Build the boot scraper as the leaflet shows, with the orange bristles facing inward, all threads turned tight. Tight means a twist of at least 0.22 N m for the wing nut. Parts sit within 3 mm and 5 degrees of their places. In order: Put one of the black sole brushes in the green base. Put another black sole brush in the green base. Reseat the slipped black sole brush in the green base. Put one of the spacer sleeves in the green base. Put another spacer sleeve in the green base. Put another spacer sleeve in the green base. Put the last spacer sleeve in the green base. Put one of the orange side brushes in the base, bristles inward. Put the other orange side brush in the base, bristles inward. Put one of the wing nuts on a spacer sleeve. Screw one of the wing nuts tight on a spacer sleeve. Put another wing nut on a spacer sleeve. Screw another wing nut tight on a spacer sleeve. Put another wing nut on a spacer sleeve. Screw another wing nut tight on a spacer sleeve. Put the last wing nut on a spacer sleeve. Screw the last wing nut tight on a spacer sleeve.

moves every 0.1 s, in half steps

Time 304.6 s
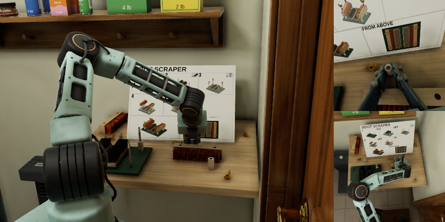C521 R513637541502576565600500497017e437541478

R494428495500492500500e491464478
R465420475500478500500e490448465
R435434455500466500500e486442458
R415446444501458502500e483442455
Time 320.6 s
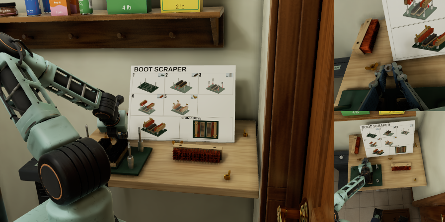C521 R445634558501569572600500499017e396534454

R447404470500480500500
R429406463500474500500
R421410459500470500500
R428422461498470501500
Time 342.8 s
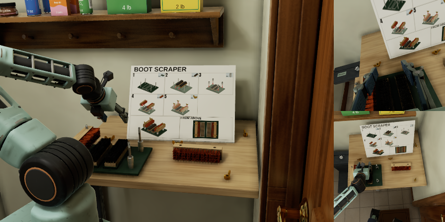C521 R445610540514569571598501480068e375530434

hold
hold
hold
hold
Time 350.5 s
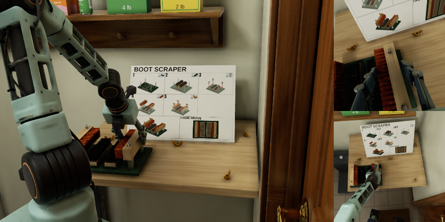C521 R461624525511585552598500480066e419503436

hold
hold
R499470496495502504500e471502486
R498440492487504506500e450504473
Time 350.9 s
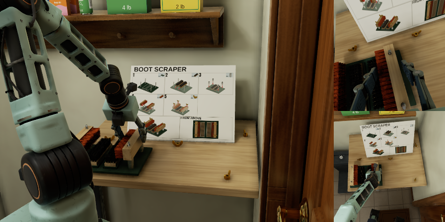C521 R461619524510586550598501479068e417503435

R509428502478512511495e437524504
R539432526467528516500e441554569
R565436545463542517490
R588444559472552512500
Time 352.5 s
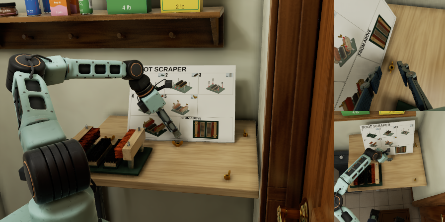C521 R496628548547587518535501406047e401553476

hold
hold
R506526500499502498500
R513550500
R513554500498502501500
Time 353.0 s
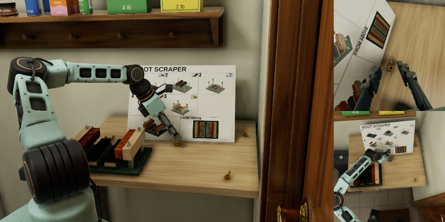C521 R497634548547586517534500406047e401556477

R508536500
R504520499
hold
hold
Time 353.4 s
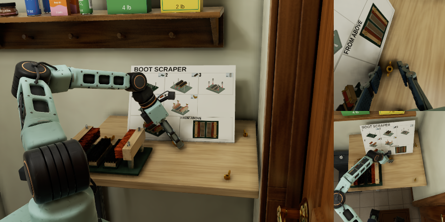C521 R498639548547587516533500406047e403558479

R500500500502500499461
hold
R498500501500500500500
hold
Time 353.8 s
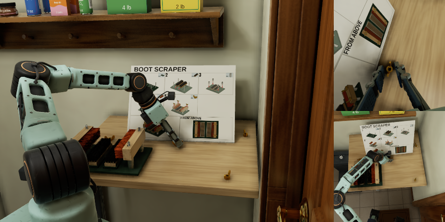C521 R498639548547587517533500406029e402558479

hold
hold
hold
hold
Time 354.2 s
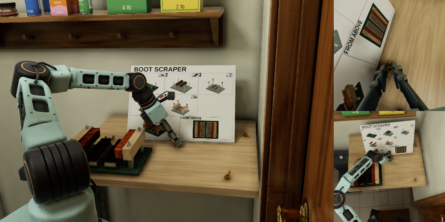C521 R498639548547587517533500406017e402558479

hold
hold
R491468497500496500500
R478436490500492500500
R452420479500484500500
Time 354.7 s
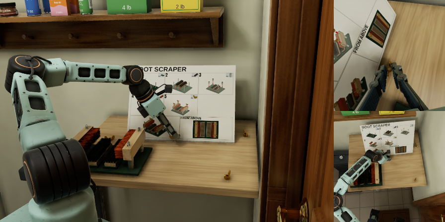C521 R495630547546586519538500407017e400553476

R429424471498478501500
R417424466498474501500
R419428465498474501500
R423436466498474501500
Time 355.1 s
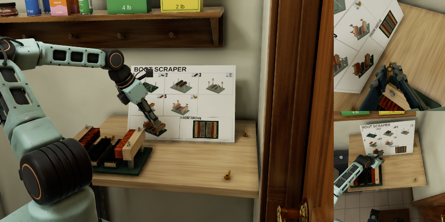C521 R477613540542586528555501417017e389538460

R430446468498474501500
R448472478498478501500
R467494487498484501500
R484502496499490498500
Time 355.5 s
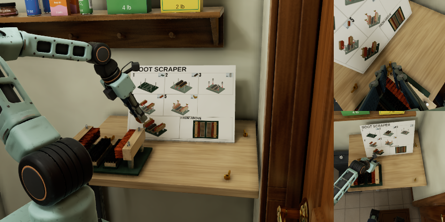C521 R467608535537587533567500426017e385528447

R496502499500496500500
R498500501
hold
hold
hold
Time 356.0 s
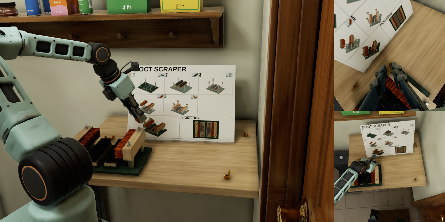C521 R467608535537587534568500426017e385528447

R494512495
R487522491
R490522493
R497518497
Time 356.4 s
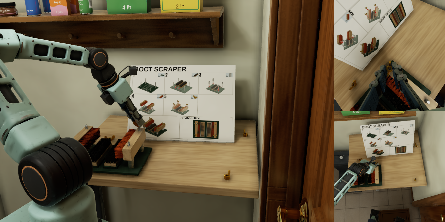C521 R465612534537587534568500426017e384529446

R500516500
R500516500498502501500
R500510500498514501500
R499506502500526500500
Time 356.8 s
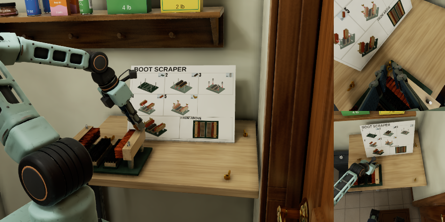C521 R465614534538587532564500423017e383531448

R499506502500532500500
R499506502500532500500
R499506502500532500500
R499506504500532500500
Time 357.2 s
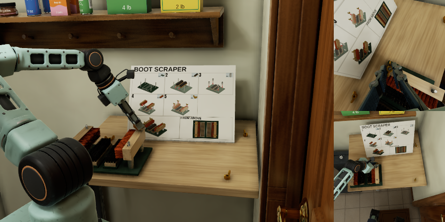C521 R465614534544587523547500412017e378542452

R499506504500532500500
R499506504500532500500
R499504504500532500500
R499504504500532500500
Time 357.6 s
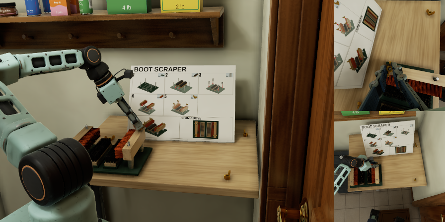C521 R465614535549587510521499402017e378551458

R499504504500532500500
R499504504502530499500
R499504504502518499500
hold
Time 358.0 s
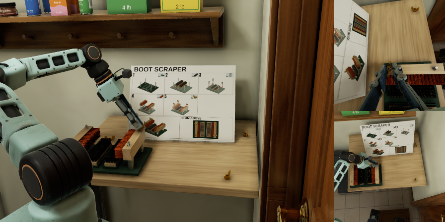C521 R465614535550587500501499400017e380556463

hold
R500500500500500500500
hold
hold
hold
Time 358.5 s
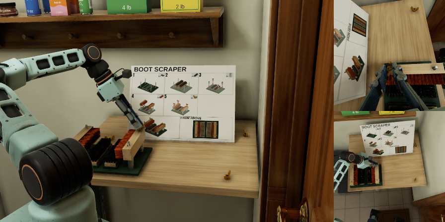C521 R465614535550587500501499400017e380556463

R501500502500500500510
R501500502500500500509
R500502500
hold
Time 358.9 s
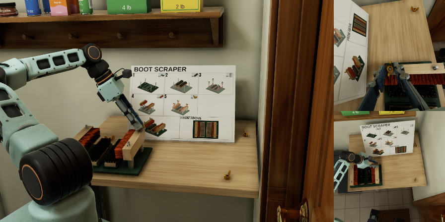C521 R465614535550587500501499400026e380556463

hold
hold
R494474500500498508500
R488452501499494519500
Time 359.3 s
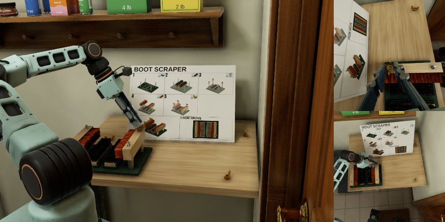C521 R463611535546589500502499400026e381554462

R495458497498488534500
R503480497497482547500
R504498499496480551500
R500508500495482545500
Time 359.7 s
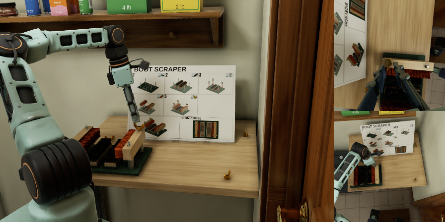C521 R464607535514599502515499401026e396537465

R498512501495486533500
R498512501499492523500
R498508499500496513500
R500502500
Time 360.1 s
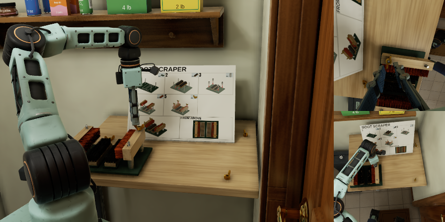C521 R463609535500600500521500402026e406534468

hold
hold
R510506493500500500474
R517510487
R512506484
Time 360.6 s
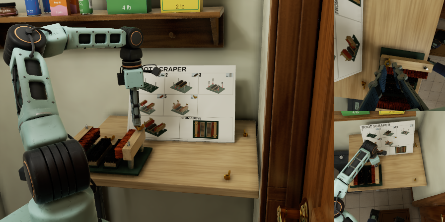C521 R465610533500600500521500402013e407533468

R501502481
R492504479
R486510481
R480514497
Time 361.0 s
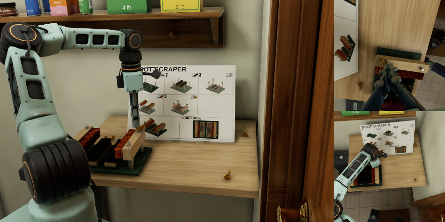C521 R464611529500600500521500402000e404532466

R477514519
R483510541498494499500
R494504552499486498500
R515502552500482500500
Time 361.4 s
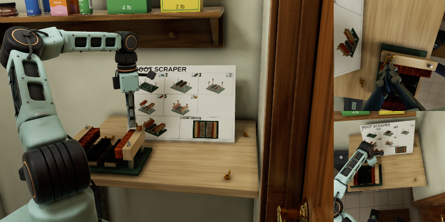C521 R460613536500600499526499404000e405536469

R538500537501482502500
R553500511502484501500
R556500486502484499500
R537500462502482499500
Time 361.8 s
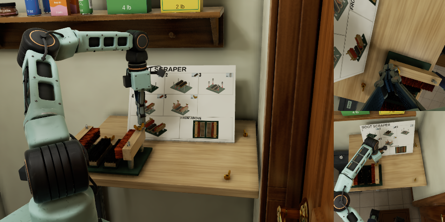C521 R470614540500600499538500408000e414537473

R516500449500482500500
R490500445500484500500e468476470
R463500459500484500500
R445500483498482499500
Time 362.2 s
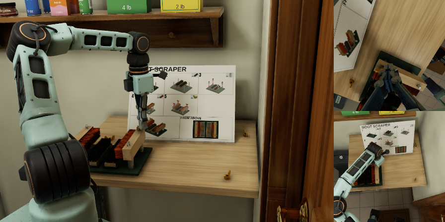C521 R469614530500600501550501413000e408531467

R445500510498482499500
R460502535498482501500
R475502551499482502500
R506502555500484500500
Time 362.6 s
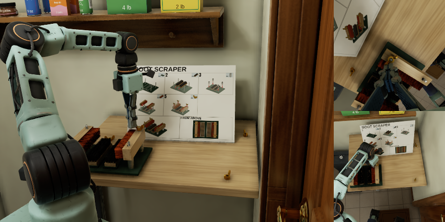C521 R460614535500600500561500421000e406533467

R533500542500484500500
R552500520502482501500
R557500494502484501500
R542498467502484499500
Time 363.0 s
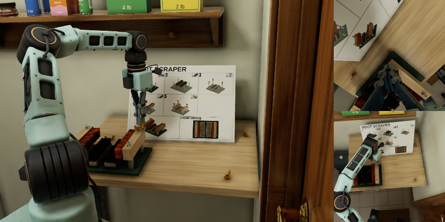C521 R468614541500600499570500428000e415535472

R527500448499484498500
R494500445500482500500
R468500455500482500500
R451500475498484499500
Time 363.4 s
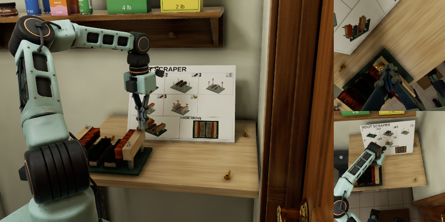C521 R469614530500600500579501439000e411528466

R445500506498484499500
R455502530498482501500e485514506
R466502548499482502500
R501502554500484500500
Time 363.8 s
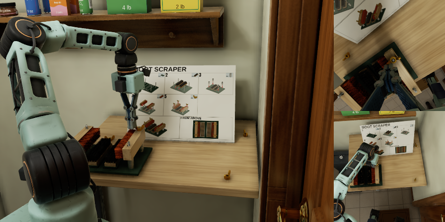C521 R460614535501600499586499450000e408530466

R529502548501484502500
R548500528502482501500
R554500499501482502500
R546498472502484499500
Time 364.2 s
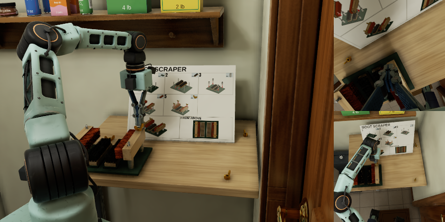C521 R467614541500600499592500460000e416533471

R532500453502484499500
R499500446500484500500
R477500449498484499500
R454500470498482499500
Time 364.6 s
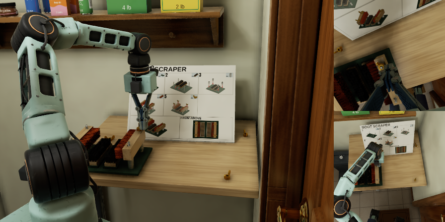C521 R470614530500600500596500473000e414526465

R445500497499482498500
R449502525498482501500
R464500546499482502500
R497502553499484502500
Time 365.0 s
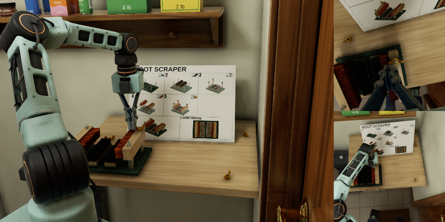C521 R461614533501600500599499485000e411526464

R522500552500484500500
R544500531500484500500
R554500507502484501500
R552500478502484499500
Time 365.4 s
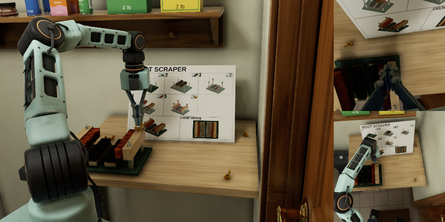C521 R468614541500600499600500499000e418530470

R537500456502482499500
R505500446500482500500e483470470
R486498446499484498500
R482488468
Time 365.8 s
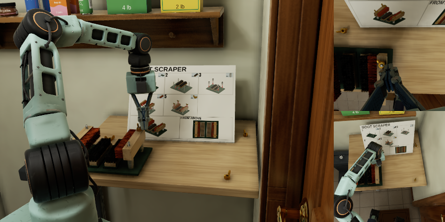C521 R471614532500600500600500510000e417524464

R490480493498498501500
R485484519
R478492538498500501540
R482496530500500500540
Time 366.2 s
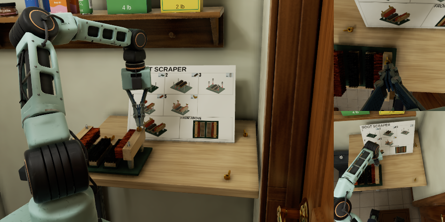C521 R468611532500600500599500513000e416524464

R495498510500500500540
R500510500500500500534
R500526500
R500528500
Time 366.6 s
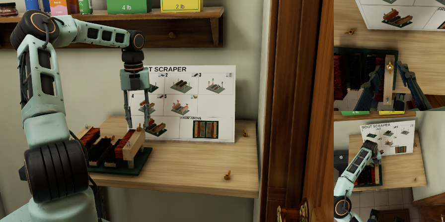C521 R466613535500600499599500513044e416526466

R502522499500500500464
R500514500
R500506500
hold
